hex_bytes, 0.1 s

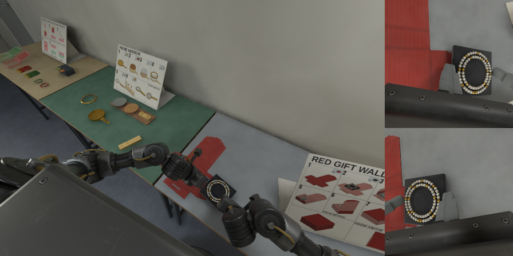R 155 691 224, 15 81 57, 79 25 -56, 0. L 59 690 319, 57 81 15, 57 -25 -78, 0. Base. Camera 726, 0 75 67, 100 0 0

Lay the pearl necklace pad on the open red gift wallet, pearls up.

7D57008338147F97E0FFF7C17177858198127E1FFF800800800
